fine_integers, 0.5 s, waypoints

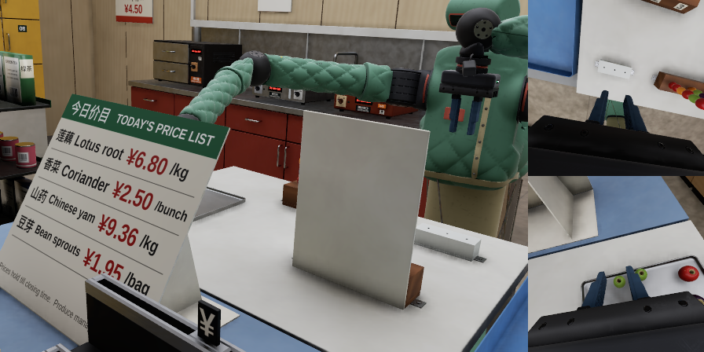R 1037 -610 65, 69 -12 -71, -17 -99 0, 36. L 745 58 289, 0 0 -100, -16 -99 0, 28. Base. Camera 1923 208 476, -84 -46 -28, -49 87 5
103737,-61046,6539,28384,-2449,11687,3574,74480,5828,28922,-31308,2588,-16,2770,0,0,0

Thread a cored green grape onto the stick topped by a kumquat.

103774,-61117,2405,28360,-2457,11712,3574,74463,5837,28940,-31317,2588,-17,2770,10,6,4
